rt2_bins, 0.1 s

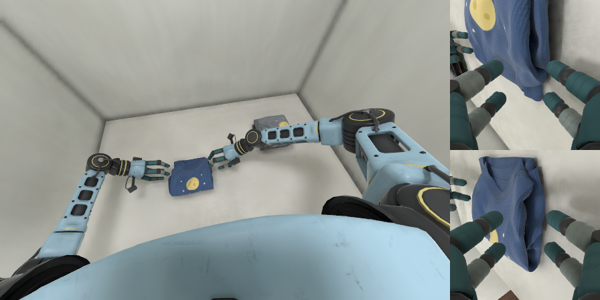R 410 -27 860, 0 75 -66, 0 -66 -75, 40, tips 18 -28 131, 19 28 131, -19 28 131, -19 -29 131. L 409 204 862, 0 -75 -66, 6 66 -75, 40, tips 18 28 131, 19 -28 131, -19 -28 131, -19 28 131. Base. Camera 119 -13 1480, 49 -10 -87, -19 -98 0

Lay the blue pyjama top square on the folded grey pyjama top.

0 129 128 129 123 128 127 164 128 128 128 128 128 128 128 128 128 128 128 128 129 128 131 131 120 121 163 128 128 128 128 128 128 128 128 128 128 128 128 128 128 128
